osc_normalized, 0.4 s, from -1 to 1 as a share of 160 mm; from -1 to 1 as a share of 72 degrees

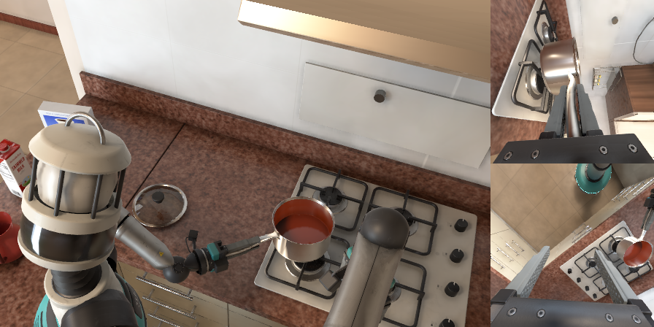R 445 -179 502, 0 0 -100, 0 100 0, 80. L 423 201 161, 99 5 -12, 12 0 99, 16. Camera 103 -467 1324, 26 61 -75, 92 -39 1

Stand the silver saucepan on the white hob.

[0.000, 0.000, 0.000, 0.000, 0.000, 0.000, -1.00, 0.022, -0.111, -0.177, 0.004, 0.006, -0.036, 1.00]
